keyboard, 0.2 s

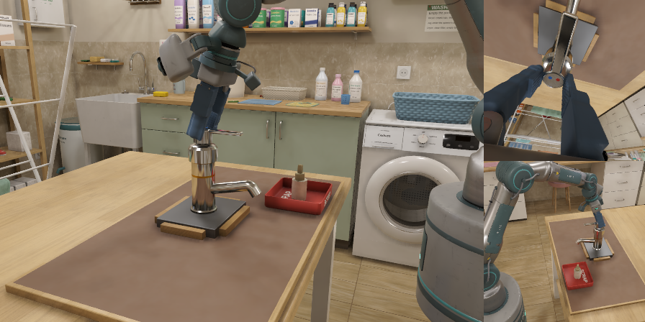R -86 150 763, -31 94 12, -39 -1 -92, 37. Camera 354, 0 26 96, 100 -1 0

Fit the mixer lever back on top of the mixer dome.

> f1 z33
